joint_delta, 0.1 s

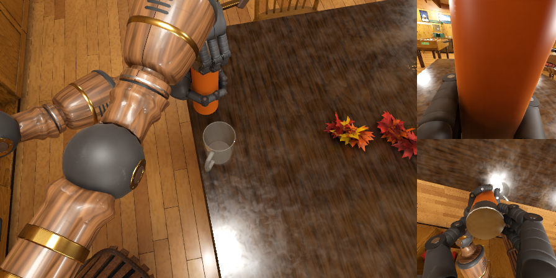R joints 73 -15 31 -5 -105 130, 741 -64 1171, -1 0 -100, -45 -89 1, 59, tips 0 -41 145, 23 27 147, 0 36 146, -23 28 146. L joints 44 -11 26 96 -52 -23, 766 -96 1047, 50 -87 -1, -87 -50 0, 10, tips 0 21 142, 23 -6 142, 0 -7 142, -23 -6 141. Torso joints 906. Camera 389 -330 1701, 32 25 -91, 56 -83 -2

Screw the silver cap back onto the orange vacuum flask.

R501501500500501502485t500534491i500482495m500481496r500482495 L503499494499504499535t500518501i500473503m500474503r500479504
